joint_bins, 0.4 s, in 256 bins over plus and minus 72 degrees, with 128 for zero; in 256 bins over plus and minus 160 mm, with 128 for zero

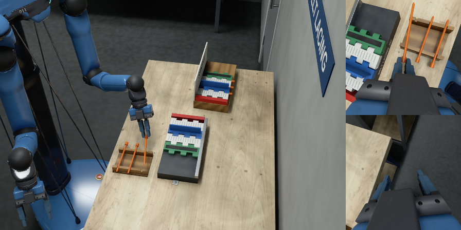R joints 45 -2 127 0 -95 0, 376 -512 965, 35 -35 -87, -71 -71 0, 73. L joints -16 2 115 14 -88 -47, 502 35 930, 39 -37 -84, -88 -44 -21, 12. Torso joints 705. Base. Camera 1130 -978 2150, -32 66 -68, 90 44 -1

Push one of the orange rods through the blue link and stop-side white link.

128 128 128 128 128 128 199 122 115 148 113 123 189 1 128 128 128 128
